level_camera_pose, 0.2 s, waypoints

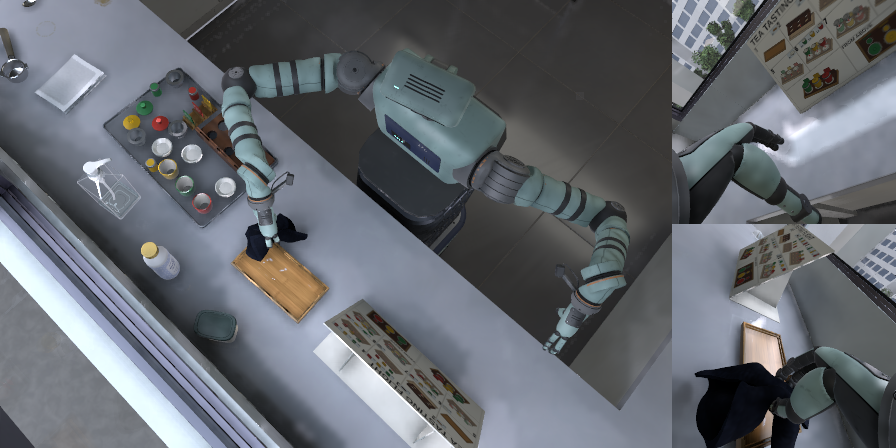R -140 1374 460, 1 100 1, 12 1 -99, 12, tips 9 26 104, 22 49 105, 4 53 105. L 548 1334 210, -1 100 0, 40 0 92, 81, tips 13 10 103, 18 -89 104, 3 -89 105. Base. Camera 1479, 2 94 34, 100 -2 0
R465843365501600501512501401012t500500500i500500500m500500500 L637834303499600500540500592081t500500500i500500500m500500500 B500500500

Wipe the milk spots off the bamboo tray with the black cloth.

R455846359500600500498500400000t508530487i495483492m501489495
